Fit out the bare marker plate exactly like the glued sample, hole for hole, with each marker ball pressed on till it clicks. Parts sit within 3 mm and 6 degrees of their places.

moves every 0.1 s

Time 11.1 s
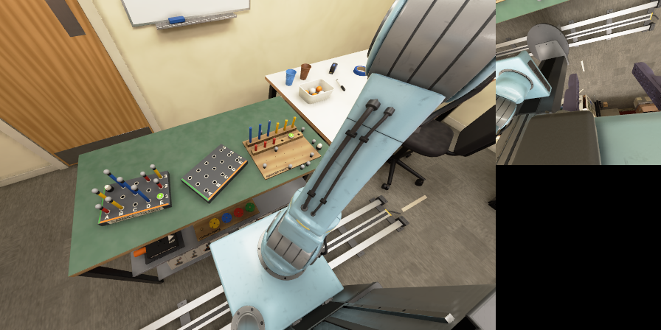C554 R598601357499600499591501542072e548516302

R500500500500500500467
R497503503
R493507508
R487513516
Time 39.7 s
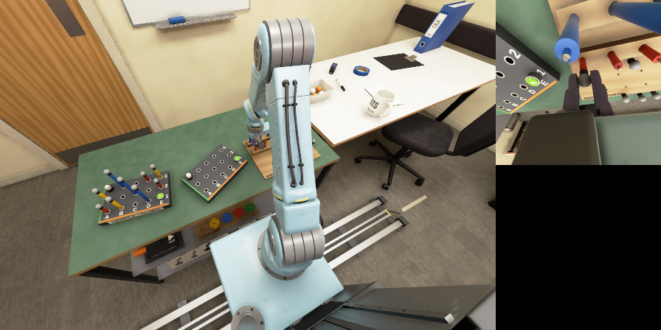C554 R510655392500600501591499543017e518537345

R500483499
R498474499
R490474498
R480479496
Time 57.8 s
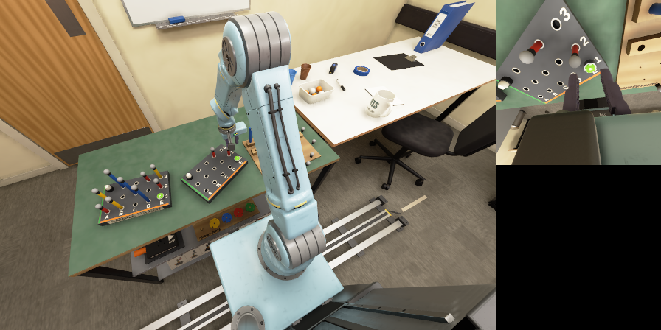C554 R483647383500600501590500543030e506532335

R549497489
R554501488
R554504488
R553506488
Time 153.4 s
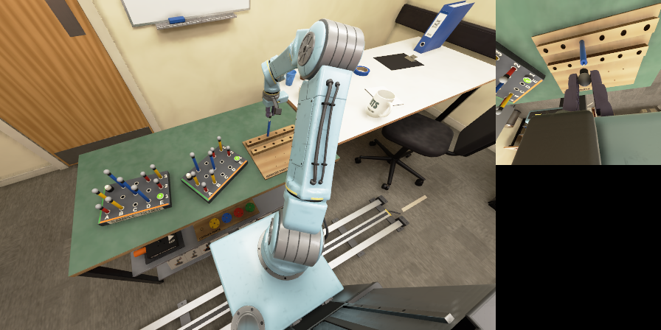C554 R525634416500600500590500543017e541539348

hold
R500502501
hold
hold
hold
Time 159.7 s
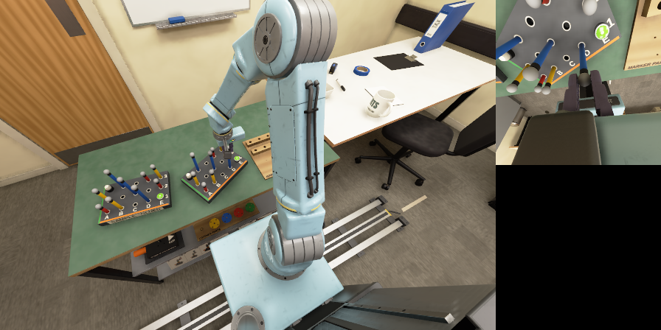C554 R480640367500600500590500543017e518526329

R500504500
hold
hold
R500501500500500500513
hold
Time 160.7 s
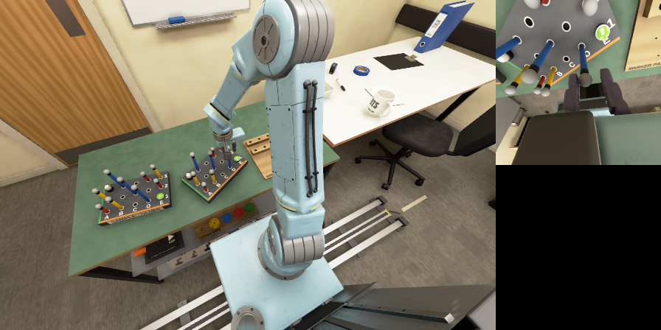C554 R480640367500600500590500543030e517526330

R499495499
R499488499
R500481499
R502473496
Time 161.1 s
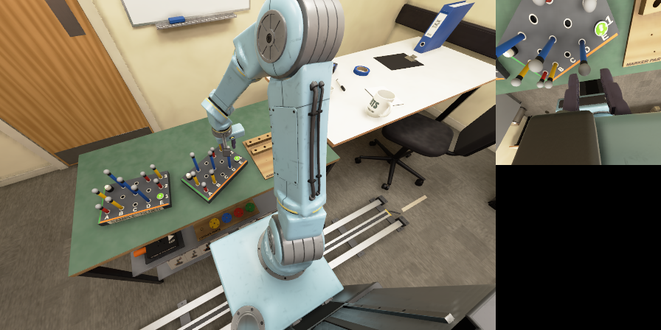C554 R480634366500600500590500543030e519524326

R505466492500500500540
R508460489500500500540
R508459488500500500539
R506467490
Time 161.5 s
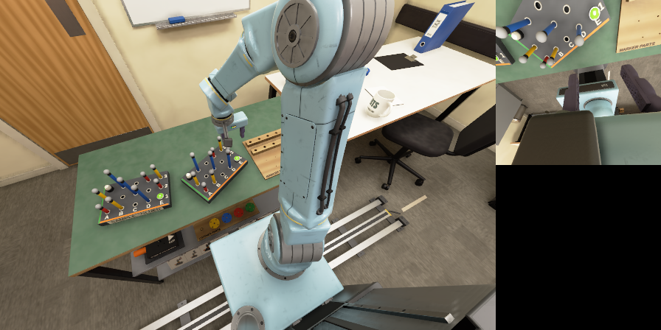C554 R483617362500600501590500543064e523517311

R504479493
R502491497
hold
hold
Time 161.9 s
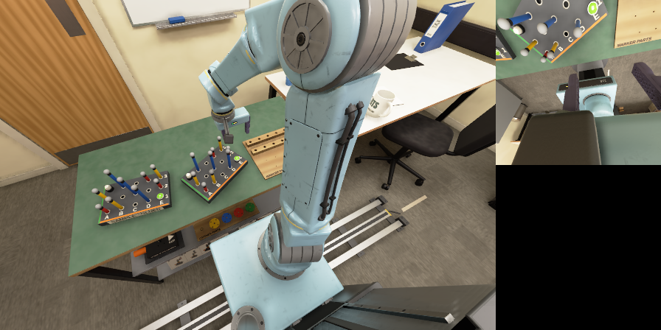C554 R483613360500600500590500543072e524516305

hold
hold
hold
hold
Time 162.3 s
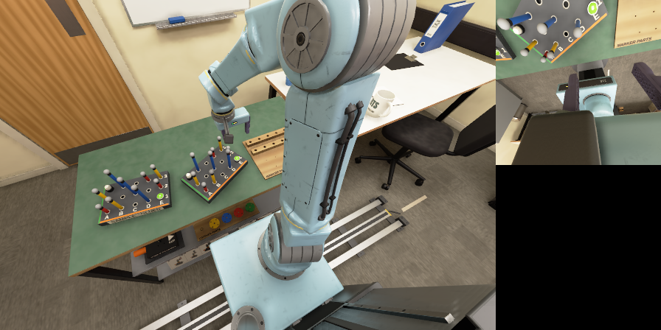C554 R483613360500600500590500543072e524516306

hold
hold
hold
hold
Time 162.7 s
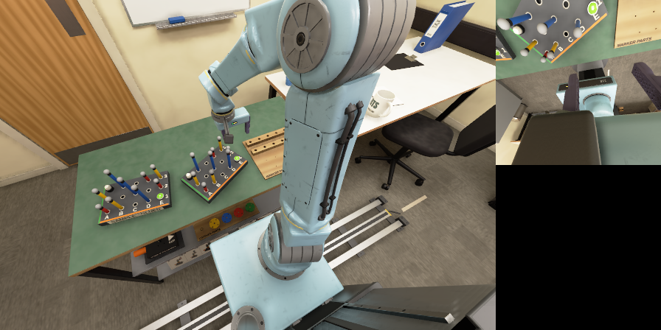C554 R483613360500600500590500543072e524516306

done
